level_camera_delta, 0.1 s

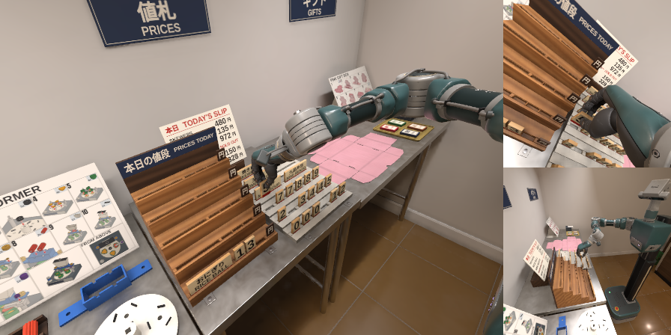R 1 376 505, -7 99 9, -63 -12 77, 3, tips 15 38 124, 23 56 125, 6 56 125, -9 41 58, -21 40 52. Base. Camera 519, -5 54 84, 100 9 0

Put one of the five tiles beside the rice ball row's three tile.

R486506461499500499497t502515494i499491497m500492496r499501498l500500499 B500500500
